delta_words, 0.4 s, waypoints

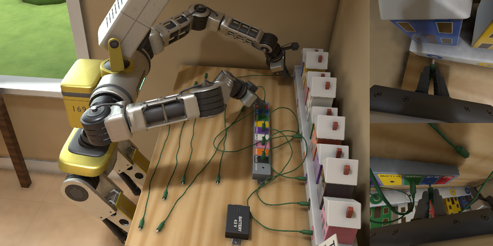R 268 884 1258, 71 65 28, -37 0 93, 11. L 409 914 1517, 48 83 27, -13 37 -92, 11. Base. Camera 951, -1 61 79, 100 2 0

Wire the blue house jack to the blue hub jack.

R down 18 tipaway 0 close 11 L right 15 down 1 near 3 tipaway 0 close 11 B500500500
